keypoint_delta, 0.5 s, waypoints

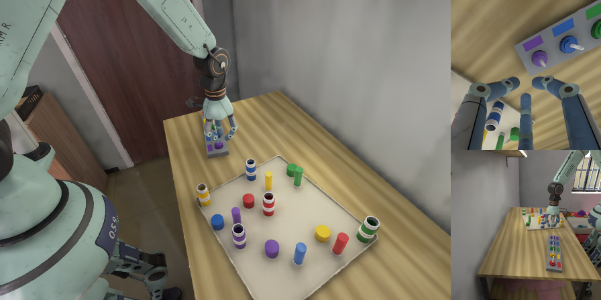R -64 455 594, -2 100 2, 74 0 67, 22, tips 0 -19 147, 17 10 147, -16 9 147. Base. Camera 551, -7 66 75, 99 11 0

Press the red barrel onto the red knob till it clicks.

R590495321490500482520500509t500490500i509505500m491505500 B500500500
